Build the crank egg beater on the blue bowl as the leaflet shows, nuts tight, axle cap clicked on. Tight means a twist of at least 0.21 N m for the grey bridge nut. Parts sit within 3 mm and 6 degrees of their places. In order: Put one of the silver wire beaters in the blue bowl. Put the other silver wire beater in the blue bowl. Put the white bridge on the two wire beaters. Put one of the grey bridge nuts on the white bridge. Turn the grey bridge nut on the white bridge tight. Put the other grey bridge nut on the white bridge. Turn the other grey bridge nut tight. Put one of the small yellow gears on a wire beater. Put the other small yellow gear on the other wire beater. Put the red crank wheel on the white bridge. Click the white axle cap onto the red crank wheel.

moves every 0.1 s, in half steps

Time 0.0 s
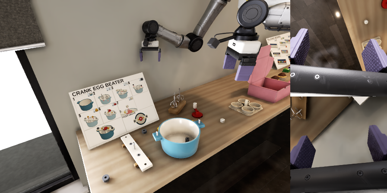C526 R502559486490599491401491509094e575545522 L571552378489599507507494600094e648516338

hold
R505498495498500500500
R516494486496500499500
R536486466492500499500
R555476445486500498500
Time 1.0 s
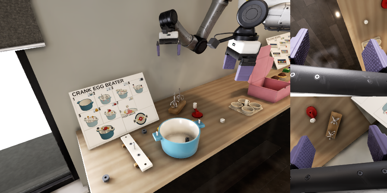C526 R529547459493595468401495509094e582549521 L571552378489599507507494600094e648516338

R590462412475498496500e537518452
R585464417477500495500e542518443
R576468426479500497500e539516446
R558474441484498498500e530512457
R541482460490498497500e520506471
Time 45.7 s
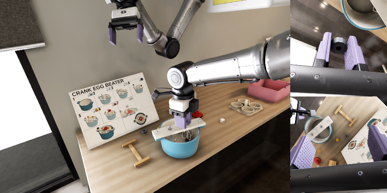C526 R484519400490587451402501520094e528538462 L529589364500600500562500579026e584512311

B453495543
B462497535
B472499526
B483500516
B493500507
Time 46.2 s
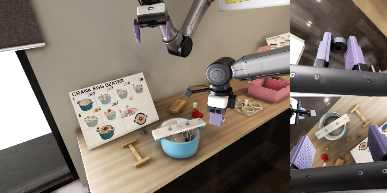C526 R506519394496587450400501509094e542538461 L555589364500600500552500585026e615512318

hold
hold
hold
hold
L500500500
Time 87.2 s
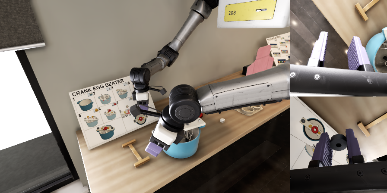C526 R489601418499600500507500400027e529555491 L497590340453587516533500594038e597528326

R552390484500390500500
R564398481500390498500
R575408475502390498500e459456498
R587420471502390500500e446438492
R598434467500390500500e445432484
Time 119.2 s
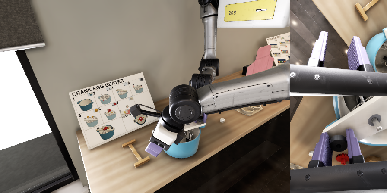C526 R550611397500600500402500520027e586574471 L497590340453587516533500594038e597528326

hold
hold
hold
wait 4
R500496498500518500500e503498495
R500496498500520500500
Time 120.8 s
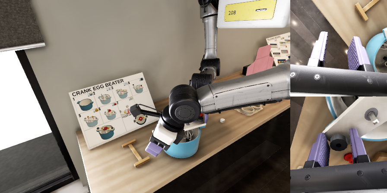C526 R550611397500600500405500532038e587574470 L497590340453587516533500594038e597528326

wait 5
R500502502
hold
hold
hold
R498500498500474500500e492500501
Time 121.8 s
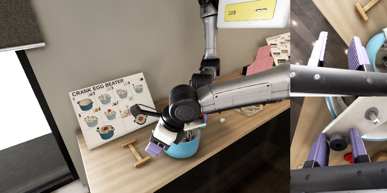C526 R550611397500600500405500532038e587574470 L497590340453587516533500594038e597528326

R498500498500446500500e486500504
R498500500500426500500
R500500500500414500500
R498500500500410500500
R498500498500410500500e429496523
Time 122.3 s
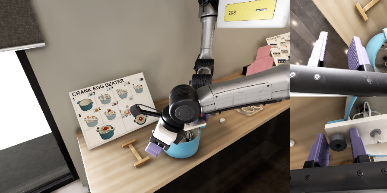C526 R550611397500600500406500466038e578574474 L497590340453587516533500594038e597528326

R500500500500410498500
R498500502500416498462
R500498500500446498500e461492510
hold
R500500500500498500500
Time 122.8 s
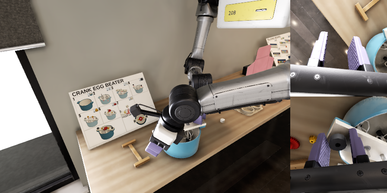C526 R550611397500600500439501420031e565573477 L497590340453587516533500594038e597528326

hold
hold
R500500498500506500500
R500500498500530500500
R500500498500556500500
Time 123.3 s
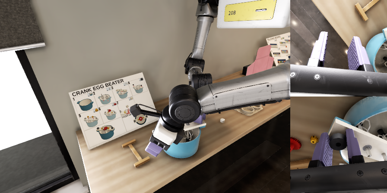C526 R550611398500600501434501425027e567573477 L497590341453587516533500594038e597528326

R501500496500572500500
R499500496500574502500e545506487
R498500498500574502500
R498500500500568500500
R498500498500546500500
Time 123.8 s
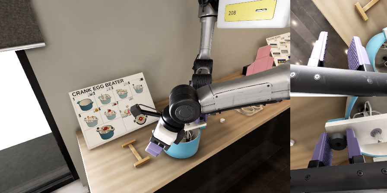C526 R550611397501600500402501479028e579575473 L497590341453587516533500594038e597528326

hold
hold
hold
R498500498500500500500
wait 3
R498500498500500500511
hold
hold
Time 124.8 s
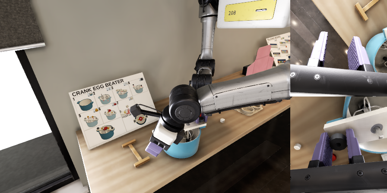C526 R550611397501600500401501486029e580575473 L497590341453587516533500594038e597528326

hold
hold
hold
hold
hold
R500486500
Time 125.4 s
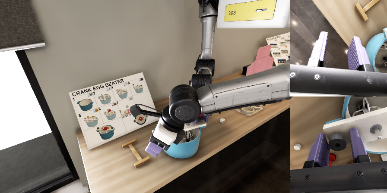C526 R550611397501600500401501486038e580575472 L497590340453587516533500594038e597528326

R498472502498502500510
R499460506494502501500
R500460516488504500500
R501478536483506496500
R502504558479506497500
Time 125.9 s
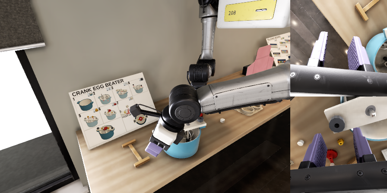C526 R550603402501599490401500490048e583576477 L497590340453587516533500594038e597528326

R503534578473506498500e534514608
R503554587469508496500e541508625
R501568589465510497500e549500628
R502574581465510499500e550490618
R502576566470508500500e540486595
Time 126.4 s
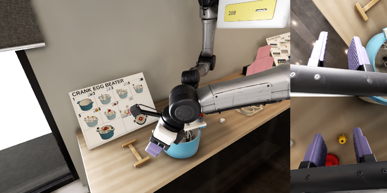C526 R551619424501592462400500498048e594577507 L497590341453587516533500594038e597528326

R501570546474508500500e526486567
R500554524480506499500e516492538
R499534510488504500500
R498516500
R500506500498500500500
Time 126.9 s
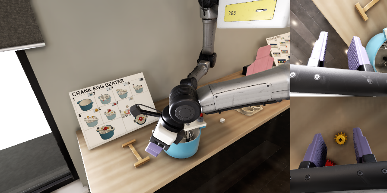C526 R551629429499587450400500501048e599575517 L497590340453587516533500594038e597528326

R500500500
hold
R500500498
R499510494
R499520492
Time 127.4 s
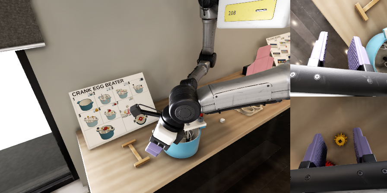C526 R551631428500587450400500501048e598575517 L497590340453587516533500594038e597528326

R499524490
R499522490
R499522494
R500522500
R502514502
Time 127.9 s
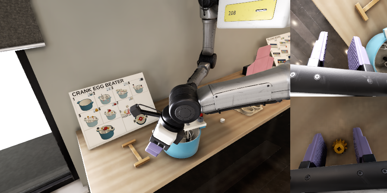C526 R550636427500587450400500501048e598576514 L497590340453587516533500594038e597528326

hold
hold
R500500500500500500460
R500500500500500500460
R500500500500500500460
R500500500500500500460
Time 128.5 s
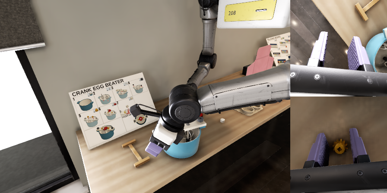C526 R551637427500587450400500501033e598576514 L497590340453587516533500594038e597528326

R500500500500500500467
hold
hold
hold
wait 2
R498484500
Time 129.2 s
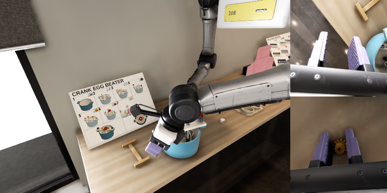C526 R551636427500587450400500501025e598576514 L497590340453587516533500594038e597528326

R498466498500502500500
R495438493500508500500e508498501
R493414481500512500500e511500490
R484398462500514500500e505506465
R473398441500514500500e493510438
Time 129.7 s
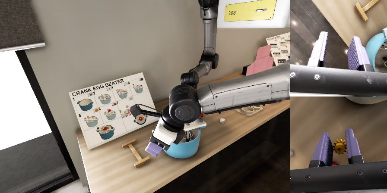C526 R548616421495587450400500510025e600576511 L497590341453587516533500594038e597528326

R464410420500514500500e479512412
R458426407500514500500e476508392
R458448403500514500500e492500376
R462464408500512500500e493494384
R474480433500510500500
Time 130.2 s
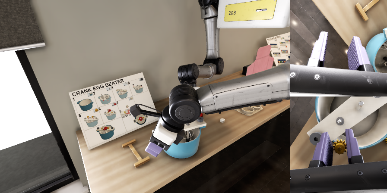C526 R538601398490587451402501522025e596577483 L497590340453587516533500594038e597528326

R482488460
R491496483
hold
hold
hold
hold
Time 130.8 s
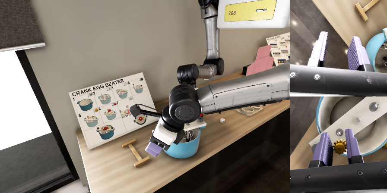C526 R536600395489587451403500523025e594576478 L497590340453587516533500594038e597528326

R499502496
R499504492
R499506490
R499506490
R499506492
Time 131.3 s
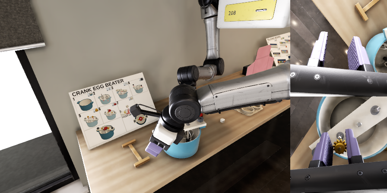C526 R536601392489587451403500523025e593576476 L497590340453587516533500594038e597528326

R499504490
R499504490
R499506490
R499508492
R499506492
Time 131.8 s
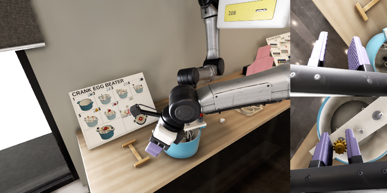C526 R535603390489587451403500523025e593576474 L497590340453587516533500594038e597528326

R499508494
R500510498
R500512500
R500510500
R500510500
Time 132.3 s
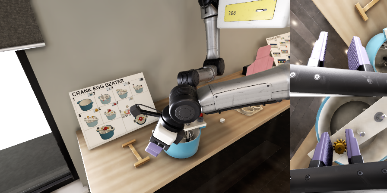C526 R535605389489587451403500523025e593576474 L497590340453587516533500594038e597528326

R500512500
R500512502
R500512502
R500510500
R500510500
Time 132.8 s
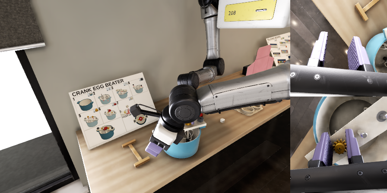C526 R535608389489587451403500523025e593576474 L497590340453587516533500594038e597528326

hold
hold
hold
R500500500500500500512
hold
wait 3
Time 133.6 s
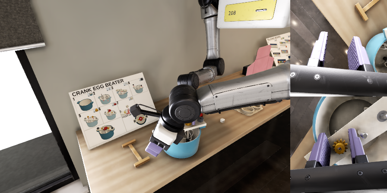C526 R535609390489587451403500523037e593576474 L497590340453587516533500594038e597528326

hold
hold
hold
R500486500e494500503
R498470500500500500511
R493452505500498500500
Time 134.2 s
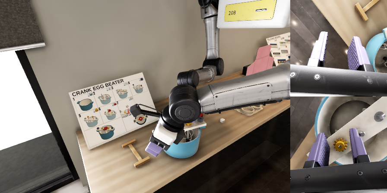C526 R535604390489587451403500523037e592576475 L497590340453587516533500594038e597528326

R486442514500496500500
R463448536500492500500
R438464558498490500500e449506536
R420486576498490500500e439506551
R415506583498490500500e440504557
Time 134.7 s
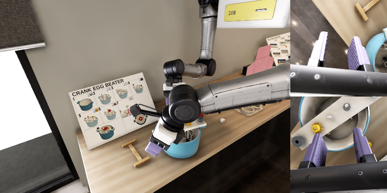C526 R521595403492586450401500515048e583576481 L497590341453586516533500594038e597528326

R419534579498490500500e448502556
R426558572498490500500e455498553
R440582559498490500500e466496545
R456600545498490500500
R475608526498490500500
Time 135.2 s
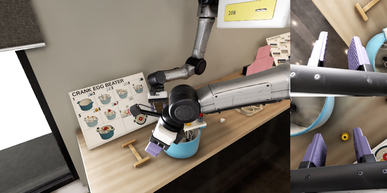C526 R505615419497585448400500506048e572576493 L497590341453587516533500594038e597528326

R488600514498490502500
R497574505
R500546502500496500500
R502522500500498500500
R500506500
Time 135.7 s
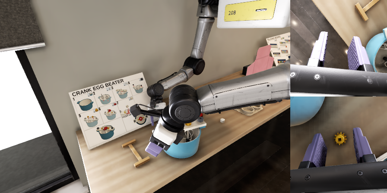C526 R504629420499585447400500501048e570575493 L497590340453587516533500594038e597528326

hold
hold
R501508494
R500520488
R500524488
R501524490
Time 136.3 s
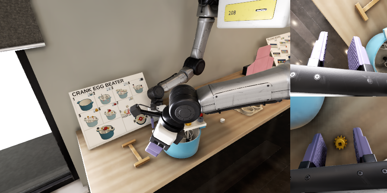C526 R504632419499585447400500501048e569575490 L497590340453587516533500594038e597528326

R499524496
R500522500
R500512500
hold
hold
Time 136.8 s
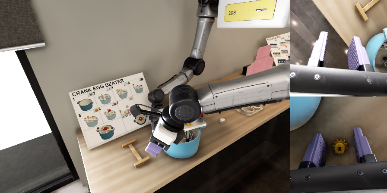C526 R504636418499585447400500501048e568575489 L497590340453587516533500594038e597528326

R500500500500500500460
R500500500500500500460
R500500500500500500460
hold
R500500500500500500460
R500500500500500500467
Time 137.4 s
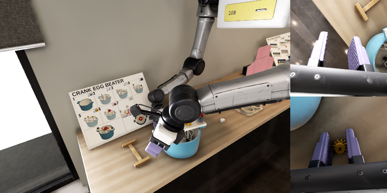C526 R504636418499585447400500501026e568575489 L497590340453587516533500594038e597528326

hold
hold
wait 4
R500488500500498500500
R500470500
R500442500500496500500
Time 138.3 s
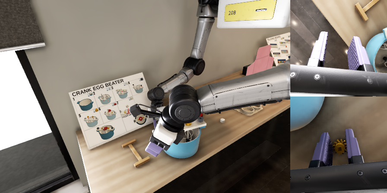C526 R504632418500585447400500500025e569575490 L497590340453587516533500594038e597528326

R502418500500492500500e495500521
R501396496500490500500e487498520
R503386493500488500500
R504382489500488498500
R508382483500488498500
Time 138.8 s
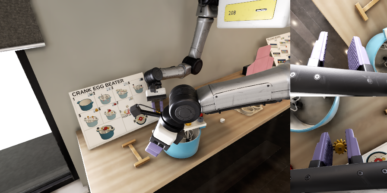C526 R505604416504585447400500491025e566575493 L497590340453587516533500594038e597528326

R510386472500488500500
R515396461500488500500
R519426451500490498500
R522462442500492498500
R528504429500492500500e494494456
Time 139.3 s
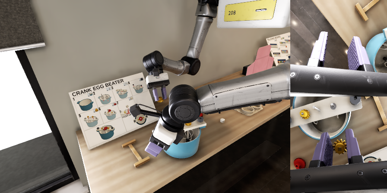C526 R510585404509585448402500482025e560572484 L497590340453587516533500594038e597528326

R531534419500492500500
R527554425500492500500
R522562440498492500500
R513554466498494500500
R506538485500496500500
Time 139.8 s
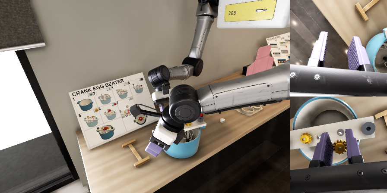C526 R515598389513585448403500476025e562571475 L497590340453587516533500594038e597528326

R502520498500498502500
hold
hold
hold
hold
R499502496
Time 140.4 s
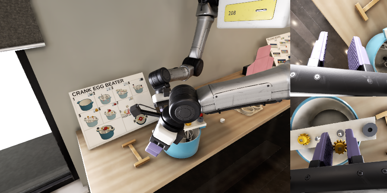C526 R516600389513585449403499475025e562571475 L497590340453587516533500594038e597528326

R501504494500498500500
R503506492
R503506492
R503506492500498500500
R503504490
